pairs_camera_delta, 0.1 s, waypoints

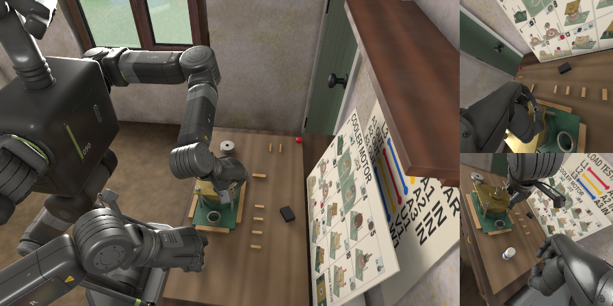R -93 222 606, 3 71 70, 89 -33 30, 9, tips 17 30 106, 18 65 108, 6 43 74, -10 40 66, -21 39 59. L 4 104 804, -4 63 77, -80 44 -40, 3, tips 19 -33 106, 18 -58 107, 7 -45 63, -10 -43 56, -22 -42 51. Base. Camera 744, -3 -71 -70

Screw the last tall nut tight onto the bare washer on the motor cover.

R: position x=+1 y=+0 z=+0 grip=+1 thumb thumb_x=+0 thumb_y=+0 thumb_z=+0 index index_x=+1 index_y=+1 index_z=+0 middle middle_x=+0 middle_y=+0 middle_z=+0 ring ring_x=+0 ring_y=+0 ring_z=+0 little little_x=+0 little_y=+0 little_z=+0 | L: position x=+1 y=+1 z=+1 rotation rx=+0.3 ry=+13.3 rz=+13.9 grip=-3 thumb thumb_x=+0 thumb_y=-7 thumb_z=-3 index index_x=+1 index_y=+7 index_z=-4 middle middle_x=+0 middle_y=+1 middle_z=+0 ring ring_x=+0 ring_y=+0 ring_z=+0 little little_x=+0 little_y=+0 little_z=+0 | base forward=+0 left=+0 turn_left=+0.0
